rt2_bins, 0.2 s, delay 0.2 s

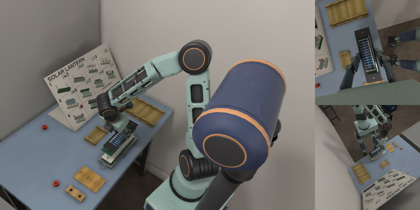R 401 13 152, 7 -37 -93, -98 -21 0, 54. Base. Camera -92 490 1025, 41 -59 -70, -72 -68 15

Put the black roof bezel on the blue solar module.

0 128 128 123 127 127 128 169 128 128 128
